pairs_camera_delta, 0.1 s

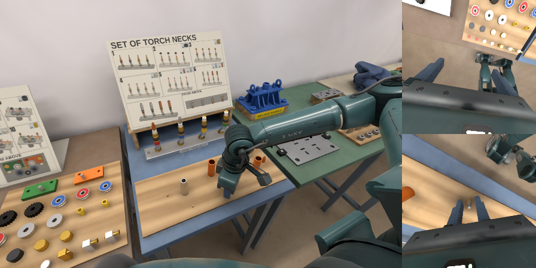R 88 173 549, 0 75 66, -46 58 -67, 28. L -448 168 183, 0 76 65, 91 -27 31, 110. Base. Head -24 41. Camera 1314, 0 -76 -65

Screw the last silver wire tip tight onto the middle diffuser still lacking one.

R: position x=+0 y=+0 z=+0 grip=-27 | L: position x=+0 y=+0 z=+0 | base forward=+0 left=+0 turn_left=+0.0
